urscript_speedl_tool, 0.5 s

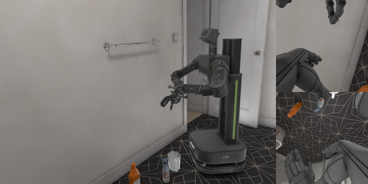R 263 503 1662, -51 -11 -85, 21 95 -25, 81, tips 13 -10 103, 18 89 104, 3 90 105, -11 90 102, -24 88 86. L 197 553 1556, -43 87 -24, 48 0 -88, 81, tips 13 10 103, 18 -89 104, 3 -89 105, -11 -90 102, -24 -88 86. Camera 1222, -2 26 97, 100 6 0

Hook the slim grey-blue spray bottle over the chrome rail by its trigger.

speedl(in_tool([0.023, 0.221, -0.084, -1.36, 0.28, -0.05]), a=5) # right
rq_move(0) # right
set_thumb([0.000, 0.000, 0.000]) # right
set_index([0.000, 0.000, 0.000]) # right
set_middle([0.000, 0.000, 0.000]) # right
set_ring([0.000, 0.000, 0.000]) # right
set_little([0.000, 0.000, 0.000]) # right
speedl(in_tool([0.000, 0.000, 0.000, 0.00, 0.00, 0.00]), a=5) # left
rq_move(0) # left
set_thumb([0.000, 0.000, 0.000]) # left
set_index([0.000, 0.000, 0.000]) # left
set_middle([0.000, 0.000, 0.000]) # left
set_ring([0.000, 0.000, 0.000]) # left
set_little([0.000, 0.000, 0.000]) # left
